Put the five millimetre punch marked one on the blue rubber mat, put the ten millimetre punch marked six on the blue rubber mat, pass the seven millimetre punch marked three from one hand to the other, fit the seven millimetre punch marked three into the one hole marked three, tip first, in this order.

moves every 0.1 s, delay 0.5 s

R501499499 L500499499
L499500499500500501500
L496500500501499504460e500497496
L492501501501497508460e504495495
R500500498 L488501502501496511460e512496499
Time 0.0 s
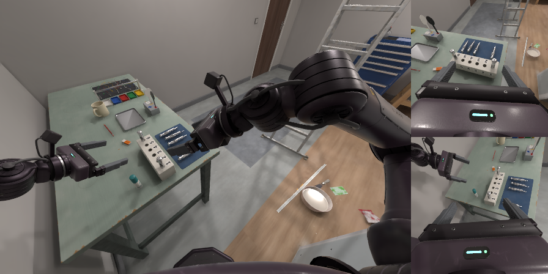C545 R483566316425561527542511590110e603552296 L420594326543551574582512444110e423493271

L484502503502495514464
L480503504502495516500
L477503504502495518500
L475503504502494518500
L474503505502494517500e525510518
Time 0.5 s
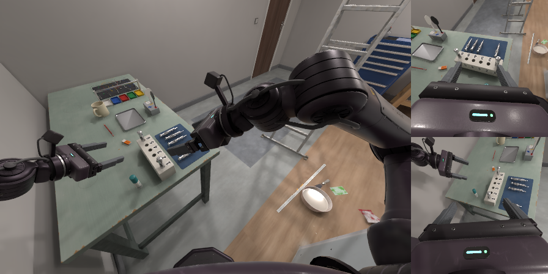C545 R483566316426561527542511590110e603552296 L417594327537554576582520447075e424492269

L473503506502494517500e525514521
L471503507503494518500e517511515
L469503506503494518500
L467504505502494517500
L466503506502494517500
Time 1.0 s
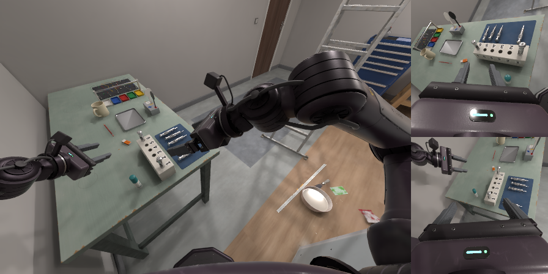C545 R483566316426561527542511590110e603552296 L403596330508558581575549457046e436493274

L464503507502494518500
L462504507502494518500e501515515
L461504507502494517500e495515513
L459504507502494517500e492515513
L457503507503494517500e487515512
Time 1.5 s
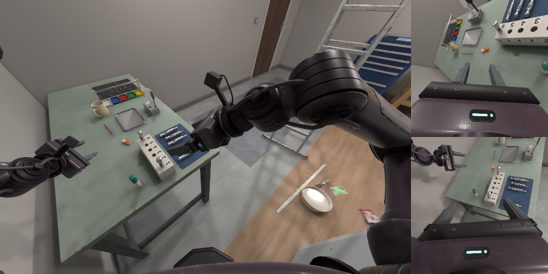C545 R483566315426561527542511590110e603551296 L385598334480553583559574467046e442499282

L456503508503494518500e479514509
L459503508502495517500
L465501507501498515500
L477499505499502514500
L490496504498507512500
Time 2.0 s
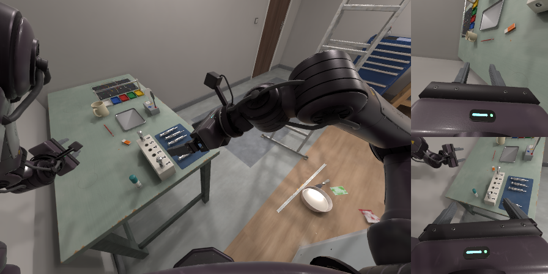C545 R483566315426561527542511590110e603552296 L366601339458540581536590474046e440506288

L501494504496511510500
L507493504495514508500
L510493504495516508500
L511493503495516508500
L511493503495516508500e512561509
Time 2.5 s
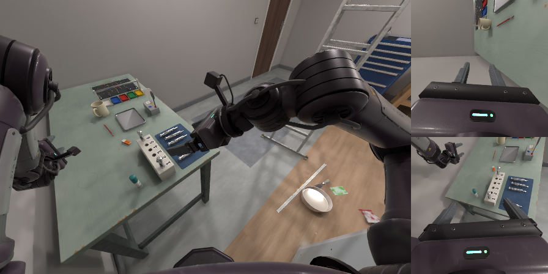C545 R483566315426561527542511590110e603551296 L348601343449524582507597476046e433518295

L511493503495516508500
L510493502495516508500
L510494501495516508500
L513492502495514508500
L517489503495513508500
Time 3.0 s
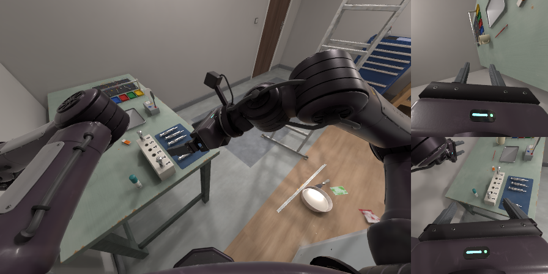C545 R483566315426561527542511590110e602551296 L352598346468526591485594468046e444541303

L525484505496511509500e506534484
L532480507496508510500e516523486
L538475509496505510500e519519486
L542474509497504510500e517520484
L544477508497503511500e513522482
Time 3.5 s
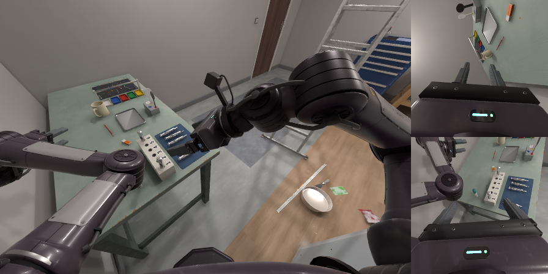C545 R483566315426561527542511590110e603551296 L359595348490534594462586465046e444580299

L544480506497503511500e507524479
L545484504496504511500
L545489501496504512500
L546495498496504513500e489527469
L546500495496504513500e479525467
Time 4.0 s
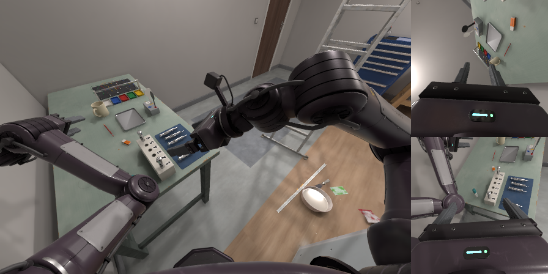C545 R483566315426561527542511590110e602551296 L379584354495541591442573464046e450598289

L545506491496504512500e465521466
L543512488496504512500e457516464
L541518485496504513500e451509464
L539522483496505512500
L535524481496504511500
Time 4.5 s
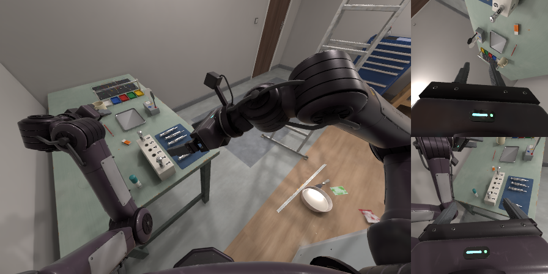C545 R483566315425561527542511590110e602552296 L405579355490547588425555463046e446614272

L531526480496504510500
L526528480497504509500e438460491
L525527481498503508500e445451497
L523526481498503508500e455442506
L521525481497503507500e467444512
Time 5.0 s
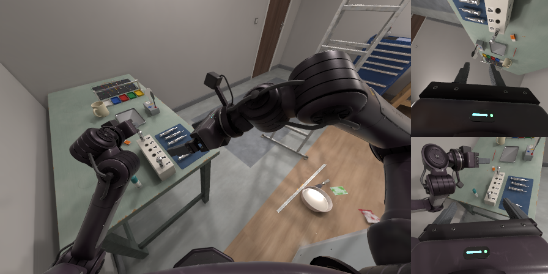C545 R483566316425561527542511590110e602552296 L430590347484551584411530465046e408617250

L518526482498502506500e479451514
L517526481498502506500e490462518
R501499499 L517528480497502506500e500475524
L517529480497503506500e507484528
L512523484498502505500e509492524
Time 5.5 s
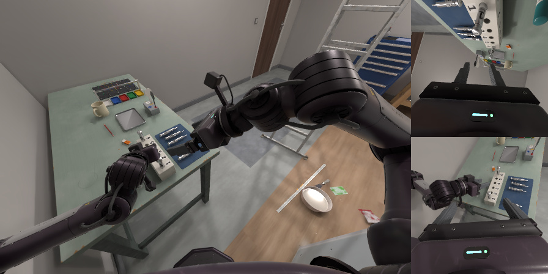C545 R483566316426561527542511590110e603552296 L441606338480553582406515468046e381592249

L508515489499501503500e508498516
L504508494e505501507
L502504497
L500501498500500501500
hold
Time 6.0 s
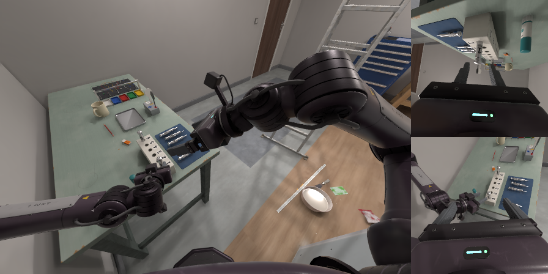C545 R483566316426561527542511590110e603551296 L450621328477555581404502471046e376571261

L500499499500500500500
hold
hold
hold
hold
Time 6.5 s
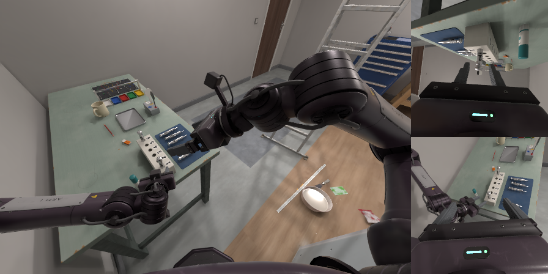C545 R483566316426561527542511590110e603552296 L451624326476554580404500472046e379570267

hold
L500499498
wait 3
L500502502
L498504506
L497507511
L495510515
L494512518
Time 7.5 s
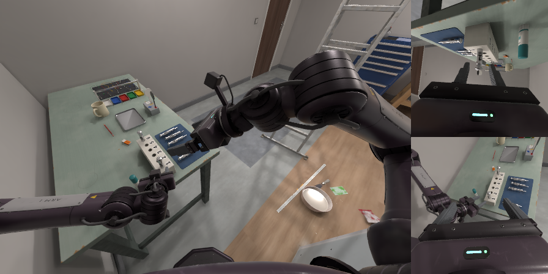C545 R483566316426561527542511590110e603552296 L451624326476555580404500472046e379570266

L493513520
L494512519
L495511515500500500460
L497508510500501500460
L498504507500501500460
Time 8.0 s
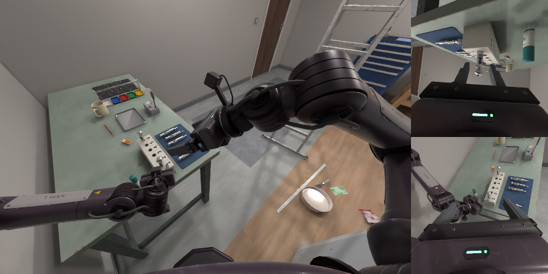C545 R483566316426561527542511590110e603552296 L449628332476554580404500471046e379570267

L499501503
L499501500
L500500499500500500465
hold
hold
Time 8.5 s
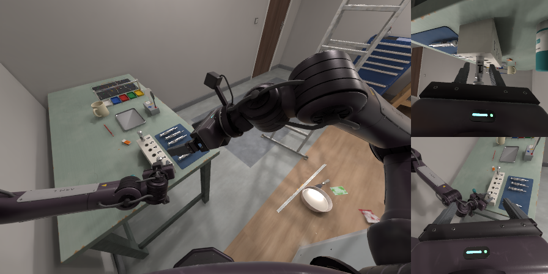C545 R483566315426561527542511590110e603552296 L447634341477555580404500472046e380571269

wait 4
L500495499
L501490498
L501483498
L501475499
L501469498
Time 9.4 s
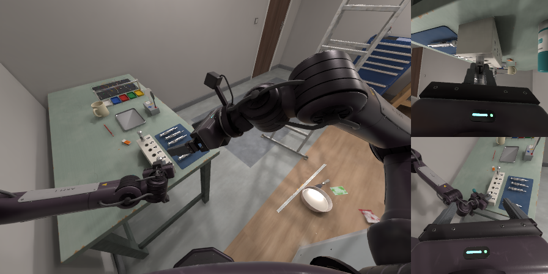C545 R483566315426561527542511590110e603552296 L446635342476555580404499472019e380571268

L500468498
L499472499500501502500
L500477500500503505500
L500485501499506509500
L499491501497509514500
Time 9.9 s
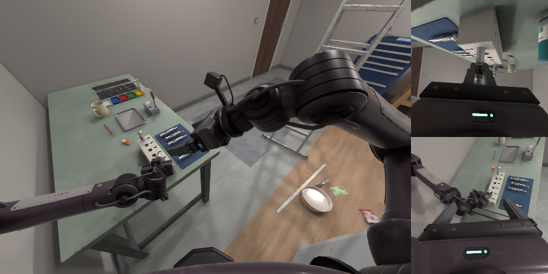C545 R483566315426561527542511590110e603552296 L447626341476555580404499472019e379581259

L500496499494514522500
L501498499492520529500
L501499499490524535500
L500499498488527540500
L500498499488528542500
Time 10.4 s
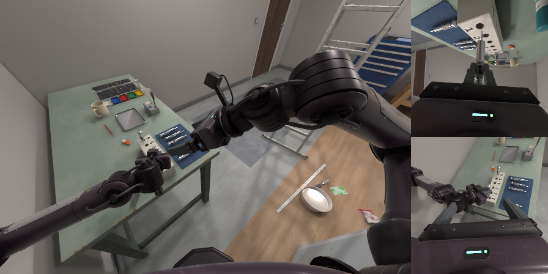C545 R483566316426561527542511590110e603552296 L447615341477555580403491478019e381590253

L501499499488528542500
L500499499488528542500
L501499498487528542500
L500498499488528542500
L500499499488529542500
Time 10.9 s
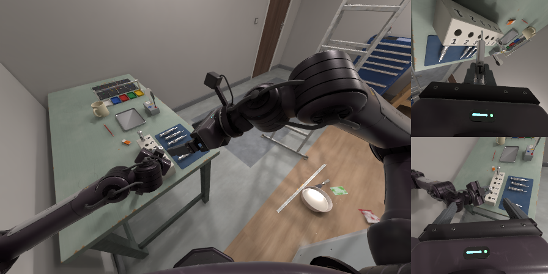C545 R483566316426561527542511590110e603552296 L446615341476555580424438520019e383594252

L501498499488529542500
L501499498488528542500
L500499499488528542500
L500498499488528541500
L500498499489525538500e511509503
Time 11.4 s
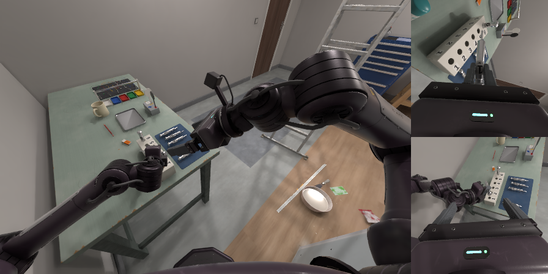C545 R483566316426561527542511590110e603552296 L446615341476555580511420558019e387599253

L500498499490522533500e503504502
L501499499493517525500
L502499500495513518500e497496504
L506501505495511513500
L513505511494511509500
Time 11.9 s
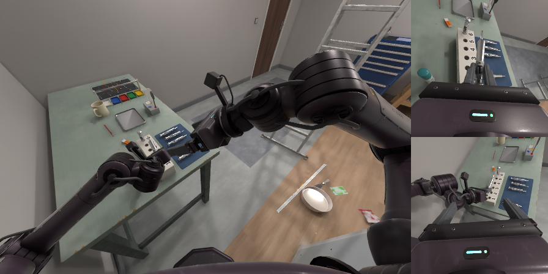C545 R483566316426561527542511590110e603552296 L446615341477555580591484538019e394605255

L522509520494511505500
L528514528492511502500
L531517532491512500500
L532518533491513499500
L529517532491514498500e508483526
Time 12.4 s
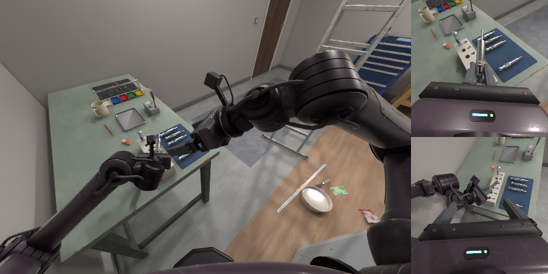C545 R483566316426561527542511590110e603552296 L448615343477556580597523512019e395605256

L526518530490516497500e512490520
L520518526490516497500
L514517523491516497500
L509517519492516496500
L504516516492516496500
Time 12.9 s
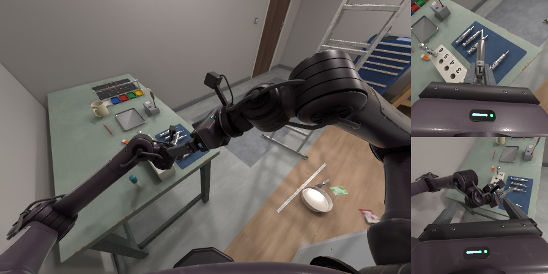C545 R483566315426561527542511590110e602551296 L464626360494569572595527482019e401596275

L497514512492516496500
L492514508493516495500
L488514504494515495500
L486515501494514496500
L489515500496510497500
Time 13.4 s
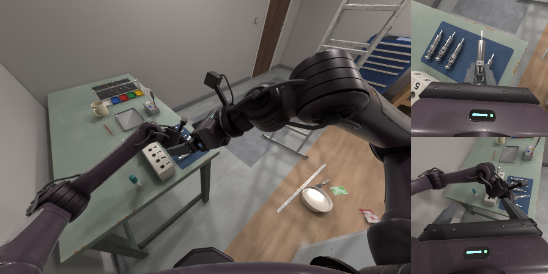C545 R483566315426561527542511590110e602551296 L472636373515580558587517453019e405592281

L493517499498506498500
L496517499
L499515499
L500511499
L500507498499500500512
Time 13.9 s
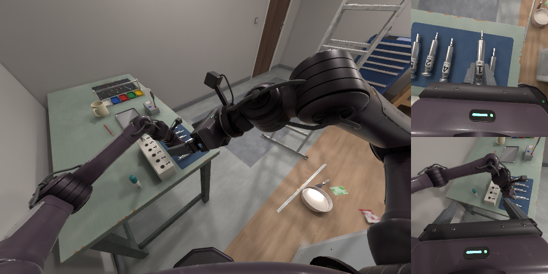C545 R483566315426561527542511590110e603551296 L468645378536585538569503428019e407588285

L500503498
L500500499
L500499499
hold
hold
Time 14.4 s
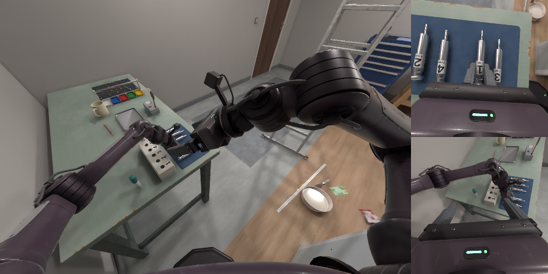C545 R483566315426561527542511590110e603551296 L466654378540585535565500424019e409590285

L499495498
L498488497
L497480497
L495474496501500500516
L486473495502500499500
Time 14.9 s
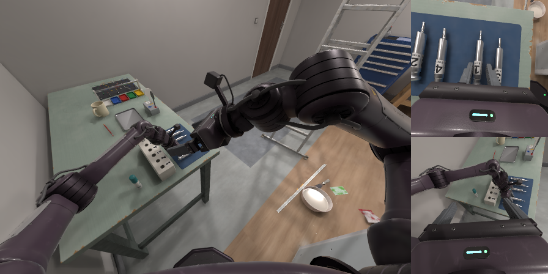C545 R483566315426561527542511590110e602551296 L466655378540585534565500424031e409590286

L478475495502500497500
L468479494503500496500
L461484494505499495500e476501479
L456487493505499494500
L455488494506500493500
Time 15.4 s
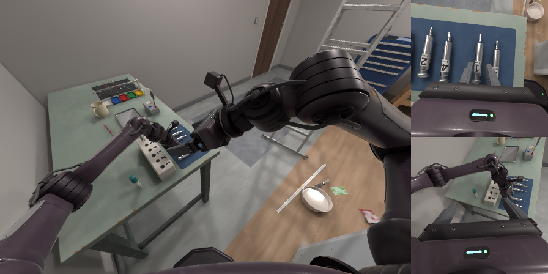C545 R483566315425561527542511590110e602551296 L465647377540585535565500424031e406588285

L454487495507500493500
L454488495506499493500
L454488496507499492500
L455488496507500492500
L456488497507500492500
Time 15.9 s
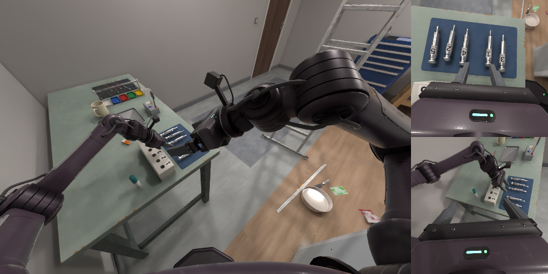C545 R483566315425561527542511590110e603551296 L444636374547578542566500425047e390586272

L458488498507499492500
L463490499507499493500
L469490499507499494500
L478492499505499495500
L486495499503499497500
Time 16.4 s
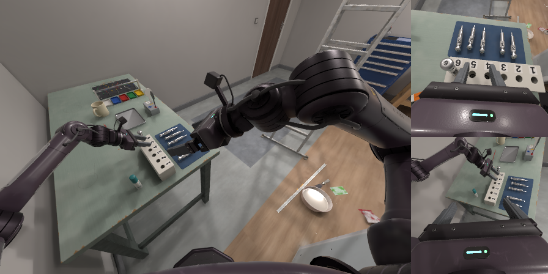C545 R483566315426561527542511590110e603551296 L421631373556565551567501426047e382583262

L494497500501500498500
hold
L501499499
hold
hold
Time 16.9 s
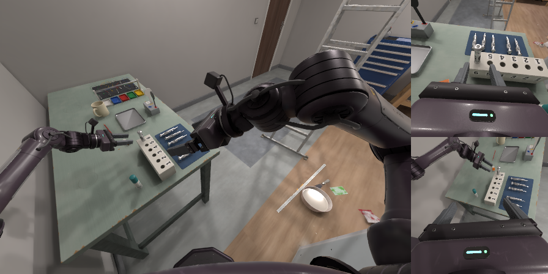C545 R483566315426561527542511590110e603551296 L401626372563551559568501427047e379581259

hold
hold
L503499498
L503498498
hold
hold
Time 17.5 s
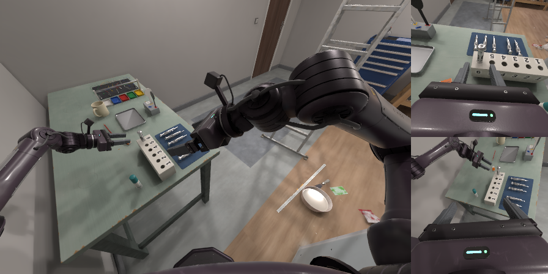C545 R483566315426561527542511590110e603551296 L399625373564549559568500427047e379580260

hold
L504501501
L507503503
L511506507
L514508510
L517510513
L518511514
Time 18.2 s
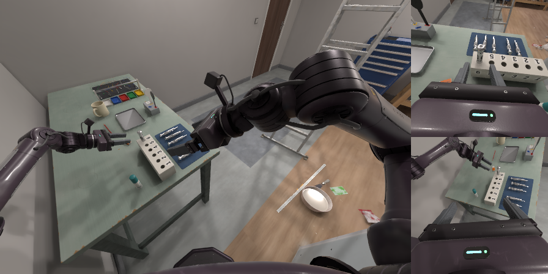C545 R483566315426561527542511590110e603551296 L399625372564549559568500427047e379580259

L517510512
L514508510501500500460
L510506507501500500460
L507504504500500500460
hold
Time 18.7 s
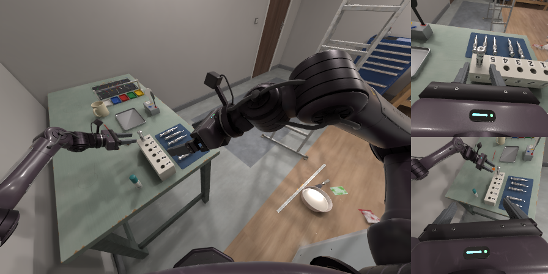C545 R483566315426561527542511590110e603551296 L406630378564549559568500427047e384583266

L502499499500499501469
hold
L501499499500500500500
hold
hold
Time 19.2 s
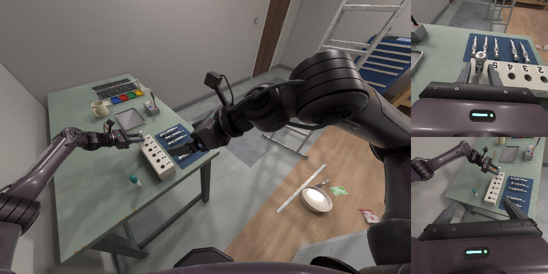C545 R483566315426561527542511590110e603551296 L411634383564549559568500426031e387584270

hold
hold
L501495498
L501490498
L501480499e500498501
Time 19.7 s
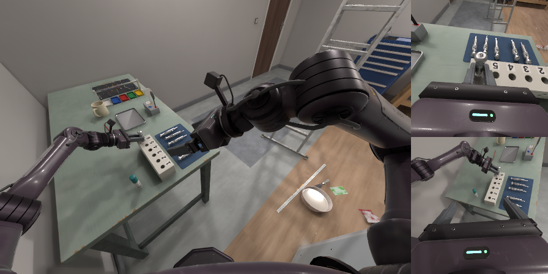C545 R483566315426561527542511590110e603551296 L412634384564549559568500427019e387584270

L502473498
L502469498
L501467498501500499500
L501471498499499498500
L502478498496497496500
L502485499493495493500
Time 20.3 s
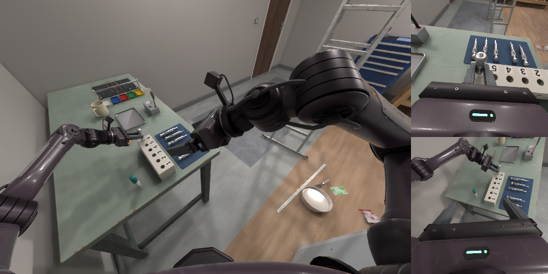C545 R483566315426561527542511590110e603551296 L412629383563550559568500427019e387583269

L501492499490492490500
L502496499485488485500
L502498498479484480500
L501498498474480476500
L501498499472477474500
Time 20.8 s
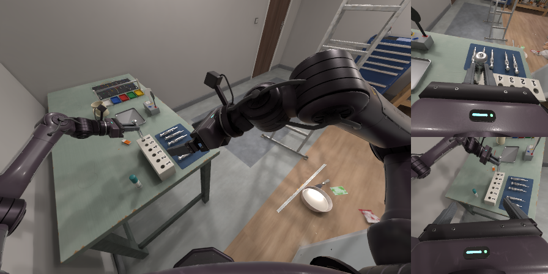C545 R483566315426561527542511590110e603551296 L412615383564549559571494429019e384580268

L502499499471477473500
L502499498470477472500
L501498498470477471500
L501498498470477472500
L502498498470477472500e502498504
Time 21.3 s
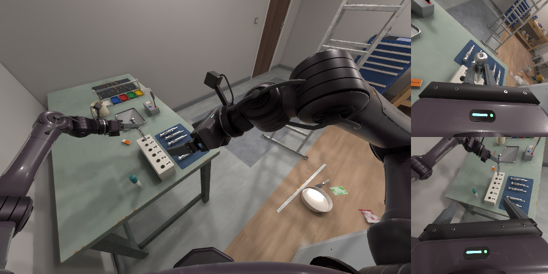C545 R483566315426561527542511590110e603551296 L412614383564549560576445464019e386582269

L502498499470476472500
L501498498470476472500e500498503
L502498498470477472500
L500497499473479474500e501497504
L502499498476482477500
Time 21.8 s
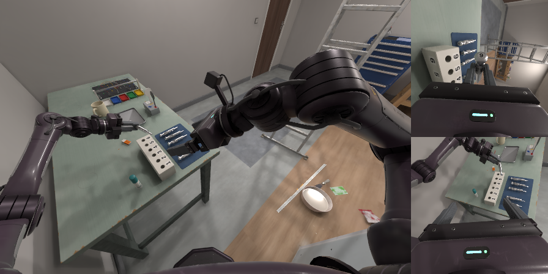C545 R483566315426561527542511590110e603551296 L412614383564549560535413535019e389585271

L505500498481486484500
L512504499485490491500
L522509499487493496500
L531515499487494499500
L538520500486494503500
